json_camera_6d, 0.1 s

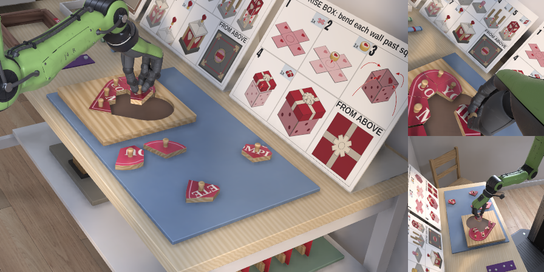R -140 -108 1453, -9 83 55, 70 -34 63, 4, tips 15 38 124, 24 59 125, 6 56 125, -10 40 61. Base. Camera 795, 9 -84 -54
{"arm": {"position": [-0.140, -0.108, 1.453], "rotation": [-0.713, -0.437, 0.549, 0.696, -0.339, 0.633], "gripper": 0.004, "thumb": [0.015, 0.038, 0.124], "index": [0.024, 0.059, 0.125], "middle": [0.006, 0.056, 0.125], "ring": [-0.010, 0.040, 0.061]}, "base": [0.000, 0.000, 0.000]}

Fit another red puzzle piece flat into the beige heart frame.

{"arm": {"position": [-0.144, -0.109, 1.452], "rotation": [-0.718, -0.434, 0.544, 0.690, -0.339, 0.640], "gripper": 0.000, "thumb": [0.015, 0.042, 0.123], "index": [0.024, 0.056, 0.125], "middle": [0.006, 0.055, 0.125], "ring": [-0.010, 0.040, 0.061]}, "base": [0.000, 0.000, 0.000]}
